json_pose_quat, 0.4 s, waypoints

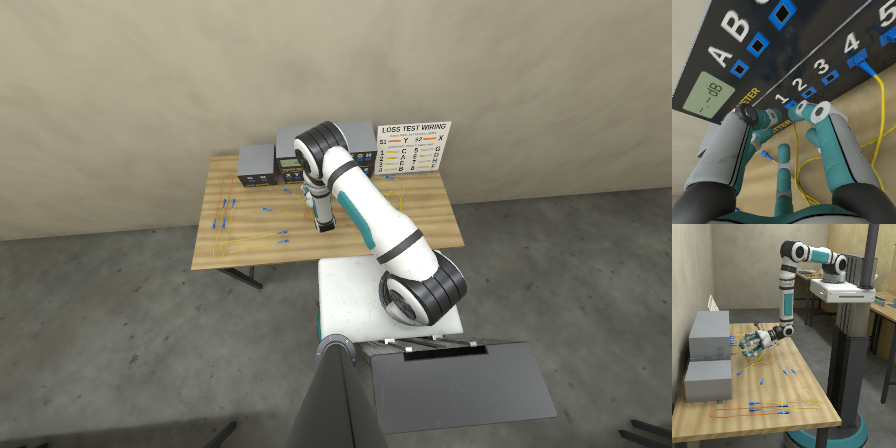R 604 244 84, 93 19 -30, -33 12 -94, 48, tips 0 -18 146, 21 -7 147, 22 31 147, -23 31 147, -21 -7 147. Base. Camera 2 184 950, 41 -3 -91, -8 -100 0
{"arm": {"position": [0.604, 0.244, 0.084], "rotation": [0.489, -0.576, 0.566, -0.330], "gripper": 0.048, "thumb": [0.000, -0.018, 0.146], "index": [0.021, -0.007, 0.147], "middle": [0.022, 0.031, 0.147], "ring": [-0.023, 0.031, 0.147], "little": [-0.021, -0.007, 0.147]}, "base": [0.000, 0.000, 0.000]}

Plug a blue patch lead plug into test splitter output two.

{"arm": {"position": [0.602, 0.247, 0.086], "rotation": [0.490, -0.576, 0.571, -0.321], "gripper": 0.060, "thumb": [0.000, -0.034, 0.144], "index": [0.081, -0.026, 0.142], "middle": [0.023, 0.033, 0.143], "ring": [-0.024, 0.033, 0.143], "little": [-0.081, -0.026, 0.143]}}
